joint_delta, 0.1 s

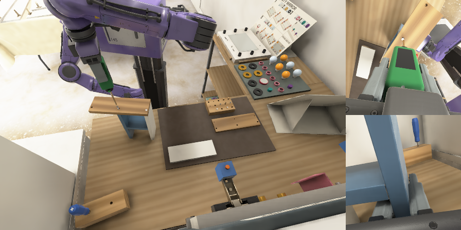R joints 57 4 58 92 -77 122 76, 450 67 85, 99 14 1, 14 -99 0, 20. L joints 111 27 101 92 57 139 138, 455 67 440, 1 -1 -100, -85 -52 0, 46. Torso joints 832. Base. Camera 808 385 799, -54 -13 -83, -21 98 -2

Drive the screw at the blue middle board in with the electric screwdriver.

R500500500500501500500480 L490502498506498495505490
